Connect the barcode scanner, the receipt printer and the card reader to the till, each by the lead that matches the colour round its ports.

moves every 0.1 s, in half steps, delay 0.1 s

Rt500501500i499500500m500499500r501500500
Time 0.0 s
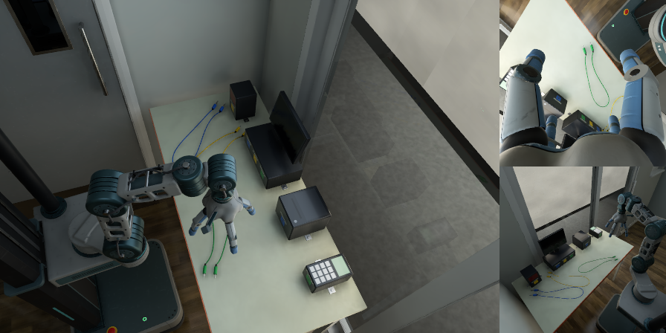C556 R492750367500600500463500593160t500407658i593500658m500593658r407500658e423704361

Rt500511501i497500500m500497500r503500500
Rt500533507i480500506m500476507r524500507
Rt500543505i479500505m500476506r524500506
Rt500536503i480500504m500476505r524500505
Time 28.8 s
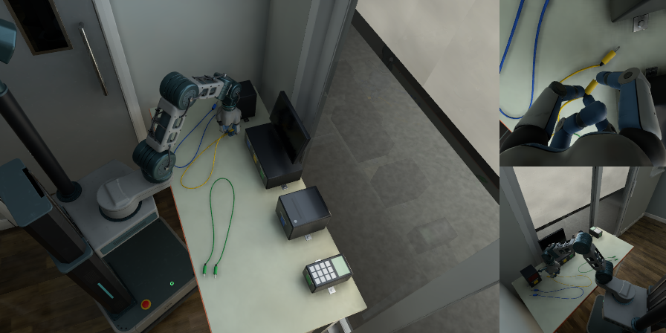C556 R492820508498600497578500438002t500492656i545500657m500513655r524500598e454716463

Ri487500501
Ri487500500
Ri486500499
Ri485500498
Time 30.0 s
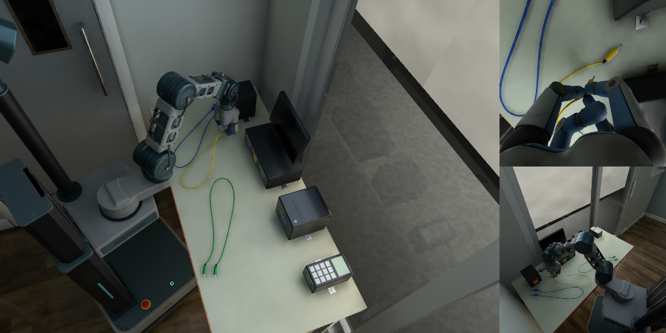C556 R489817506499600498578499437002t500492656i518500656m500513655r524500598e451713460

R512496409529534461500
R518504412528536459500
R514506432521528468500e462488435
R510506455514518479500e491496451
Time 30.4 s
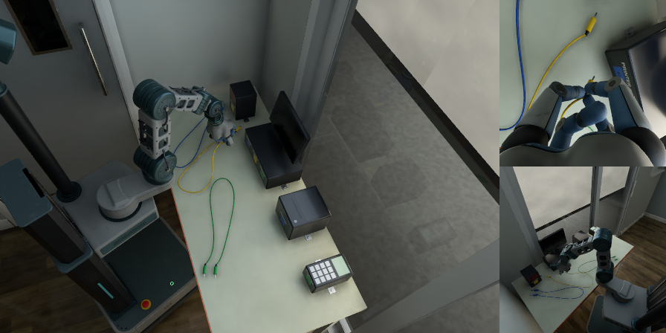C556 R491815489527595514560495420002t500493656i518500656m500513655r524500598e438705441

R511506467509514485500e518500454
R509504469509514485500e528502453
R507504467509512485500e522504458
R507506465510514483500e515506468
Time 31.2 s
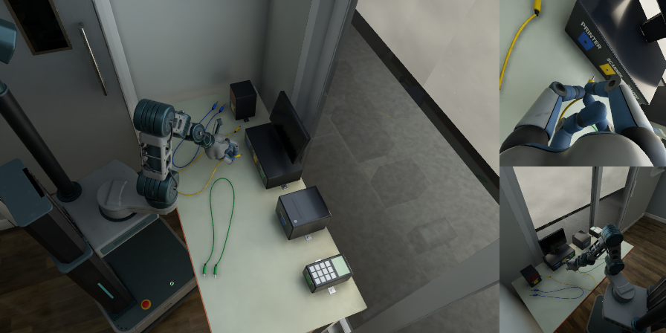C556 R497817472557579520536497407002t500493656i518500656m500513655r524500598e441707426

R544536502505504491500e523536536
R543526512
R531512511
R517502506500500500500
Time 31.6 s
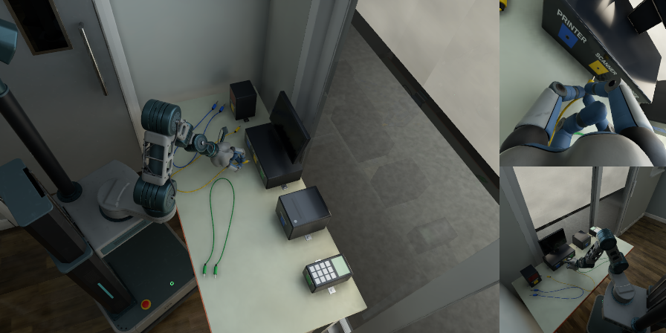C556 R506824470565574520530500405002t500493656i518500656m500513655r524500598e445713432

hold
hold
R498500500
R500502502502500498500
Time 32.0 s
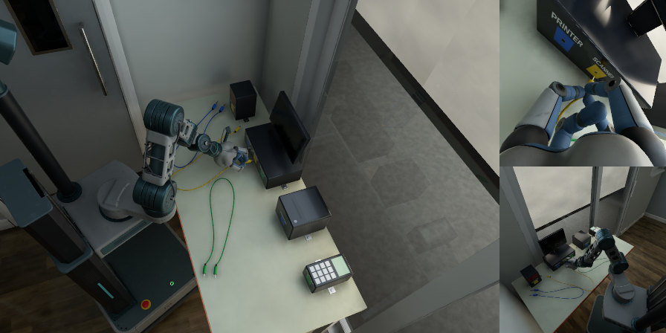C556 R508824471565574520530500405002t500493656i518500656m500513655r524500598e446714433

R502502504503500492500
R503500506503500490500
R505500506
R506500503
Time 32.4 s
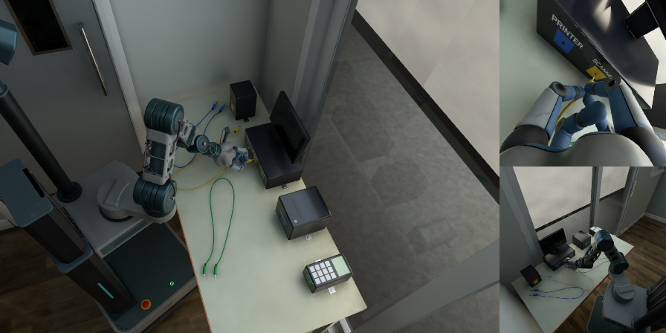C556 R509824472568570521530500405002t500493656i518500656m500513655r524500598e446715436

R508500501
R506500501
R506500501
R506500503
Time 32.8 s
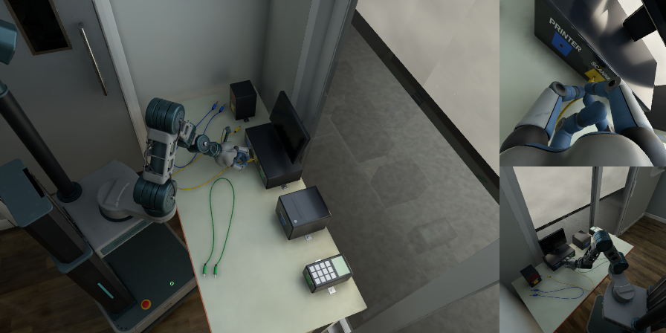C556 R510824473568570521530500405002t500493656i518500656m500513655r524500598e447716436

hold
Ri513500501e495510488
Ri512500501
Ri511500500
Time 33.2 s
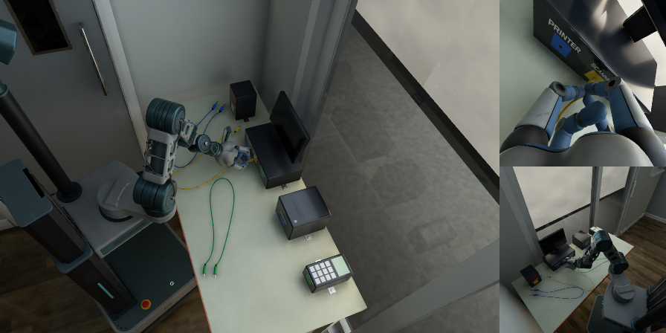C556 R511824473568570521530500405002t500493656i519500656m500513655r524500598e447716436

Ri507500501e497506494
Ri502500501
Ri500500501
R504500502
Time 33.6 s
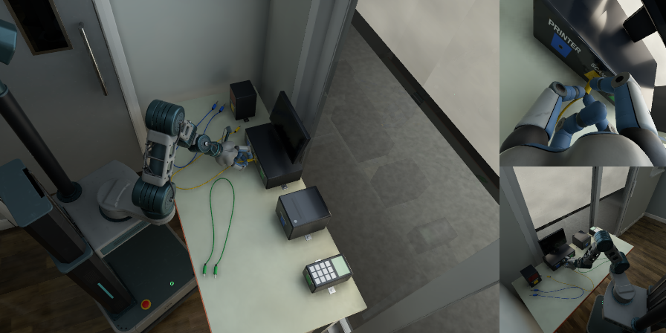C556 R511824473568570521530500405002t500493656i530500657m500513655r524500598e447716435

R510500503
R518500504
R523500506
R523498508
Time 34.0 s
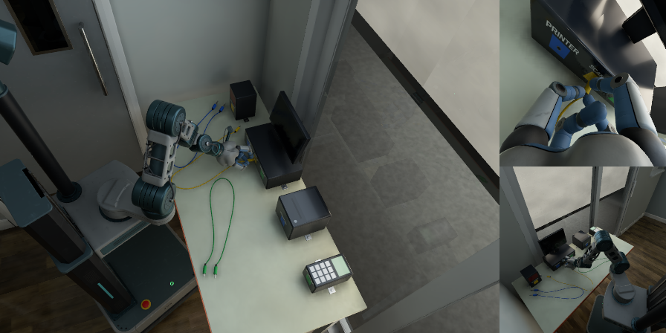C556 R512824473568570521530500405001t500493656i529500657m500513654r524500598e448717435

R527498508i499500500
R525500506
hold
R522500504
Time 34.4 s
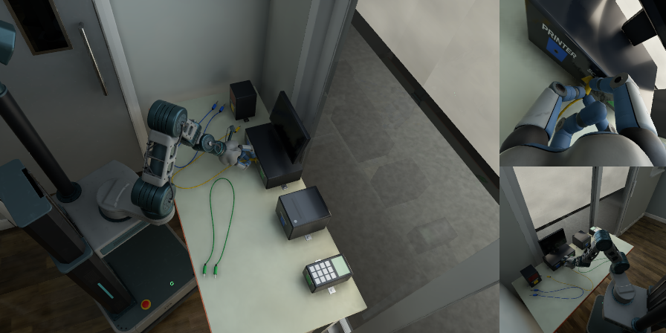C556 R514824474567571521531500405001t500493655i529500657m500513654r524500598e449717435

hold
hold
R514500503
R506500501
R500500500
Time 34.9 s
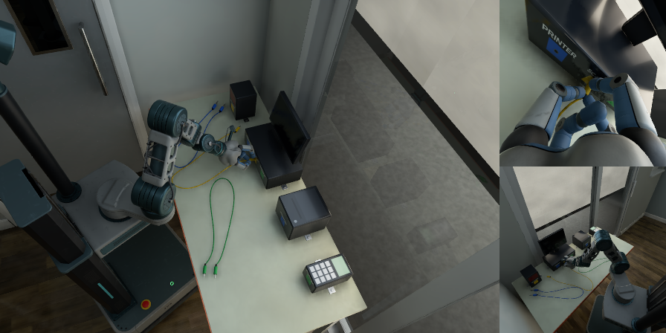C556 R514824474568570522531500405001t500493655i528500657m500513654r524500598e449717435

R496500498
R496500496
R496500498
hold
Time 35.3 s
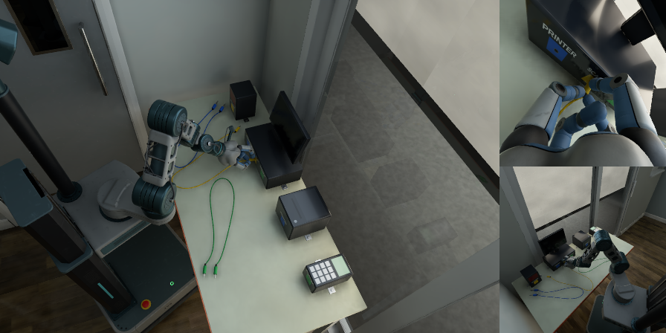C556 R513824474568570522530500405002t500492656i528500657m500513654r524500598e448717435

hold
Rt500481502i502500500m500509499
R496500500500500500500t500486498
Rt500487497m500509499
Rt500493501m500506502
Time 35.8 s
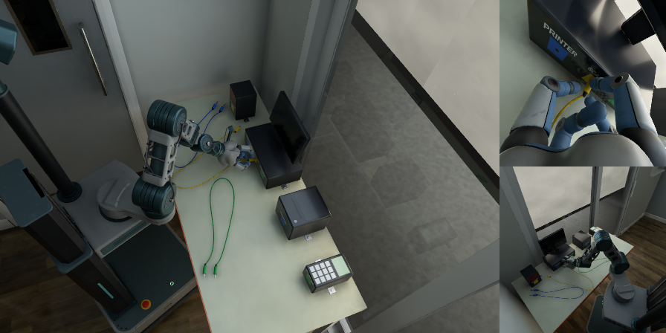C556 R513824474568570522530500405021t500479655i530500657m500519653r524500598e448717435

Rt500499503m500501503
Rt500502503m500498503
R502500498t500504501m500497502
Rt500503500
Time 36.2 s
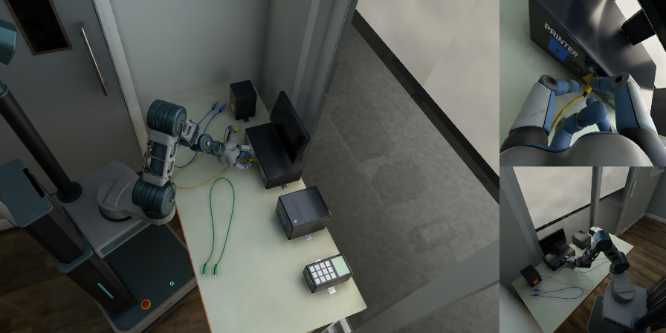C556 R513824474568570522530500405025t500478657i530500657m500521656r524500598e448717435

Rm500499501
hold
hold
R486484495
R467466491
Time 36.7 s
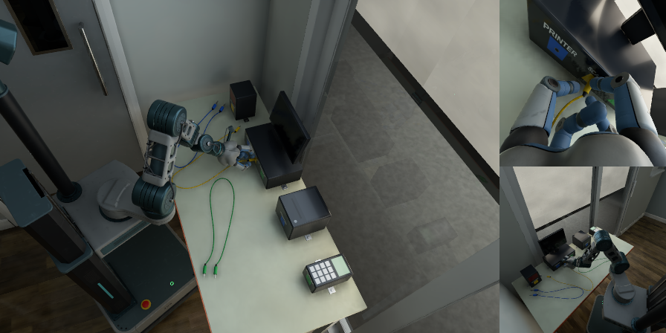C556 R513824473568570522530500405021t500480657i530500657m500520657r524500598e448717435

R451446491498498500500e456470438
R444440501496494502500e455470428
R447456535491484511500e476476454
R457480578486474517500e497492492
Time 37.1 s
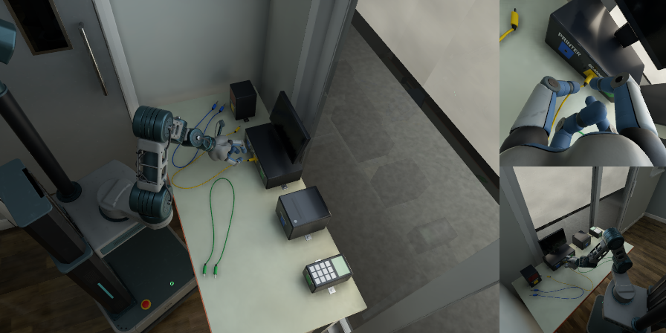C556 R502813473567571523533499406021t500480657i530500657m500520657r524500598e440711424

R465494604482470520500
R467496603482468520500
R467498603482468520500
R467500603482468520500
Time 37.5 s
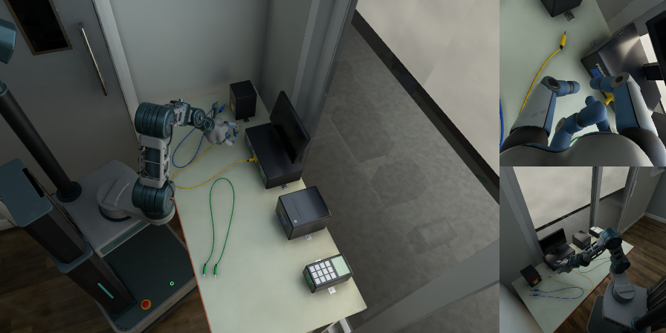C556 R494812494550583526554493416021t500480657i530500657m500520657r524500598e441710427

R467500603484468520500
R467498603484468520500
R467498603484468520500
R468500605482468520500
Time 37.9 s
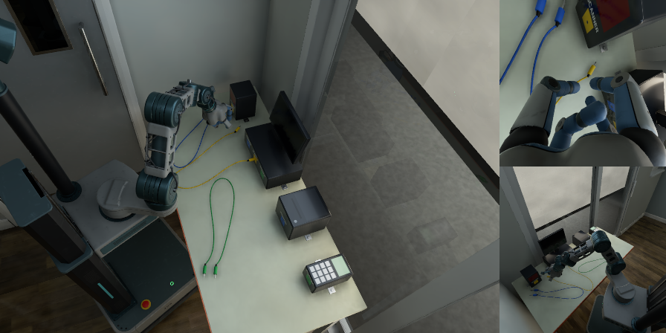C556 R487812516532592524573492432021t500480657i530500657m500520657r524500598e445714441

R467500603482468520500
R469502603484468520500
R473508597486470519500
R480518588488474517500
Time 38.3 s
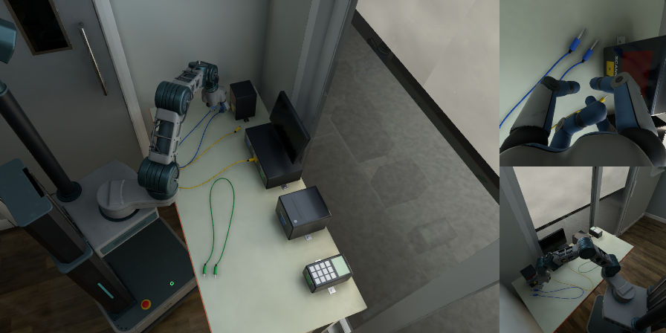C556 R480812538513598516588496452021t500480657i530500657m500520657r524500598e449721461

R493532557493484511500
R506540526
R511526505
R504510500
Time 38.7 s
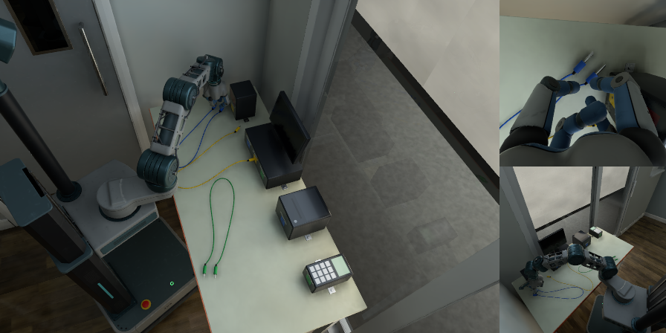C556 R479819548505599512592500461021t500480657i530500657m500520657r524500598e452731475

hold
R500498500500500500500
R502498500
hold
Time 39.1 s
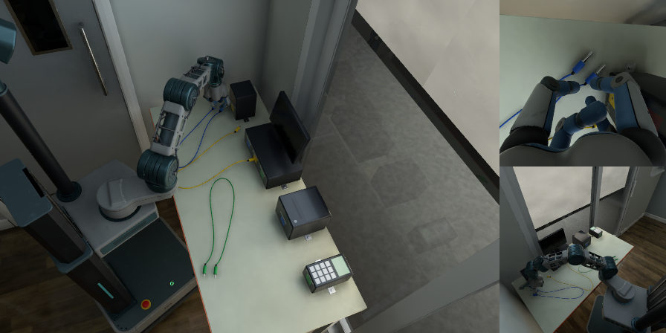C556 R479819548505599512592500461021t500480657i530500657m500520657r524500598e453732476

Ri513500500
Ri514500500
Ri513500500
hold
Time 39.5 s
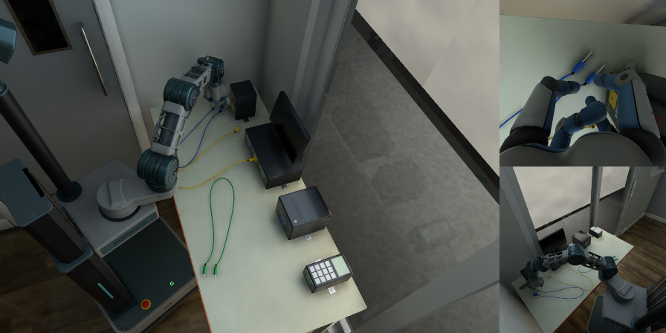C556 R479820548505599512592500461021t500480657i541500657m500520657r524500598e453732476

hold
hold
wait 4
R506516503
R511530507
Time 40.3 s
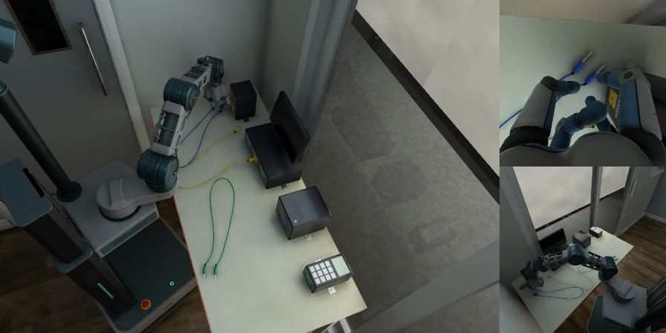C556 R479820548505599512592500461021t500480657i545500657m500520657r524500598e453732476

R511538507500498500500e509526511
R508536503e509526505
R506530499
R502522500
